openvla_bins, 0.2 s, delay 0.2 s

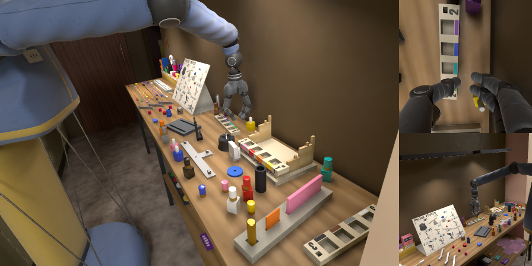R 184 -83 1098, 14 89 44, 95 -24 18, 20, tips 0 -22 176, 15 20 178, -15 20 178. Base. Camera 1323, -13 -89 -45

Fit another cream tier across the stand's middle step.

115 128 134 129 128 129 33 128 128 128 128 128 128 128 128 128 128 128 128
